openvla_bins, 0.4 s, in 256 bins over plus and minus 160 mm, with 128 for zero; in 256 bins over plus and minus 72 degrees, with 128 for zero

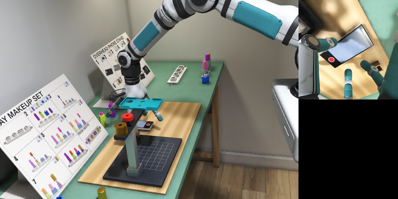R -50 66 1339, 10 89 43, 31 -44 84, 64, tips 0 -48 147, 112 -36 129, 21 29 146, -21 29 147, -111 -36 129. Base. Camera 670, -10 -90 -42

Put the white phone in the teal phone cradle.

129 132 130 128 128 128 113 128 128 128 128 128 128 128 128 128 128 128 128 128 128 128 128 128 128
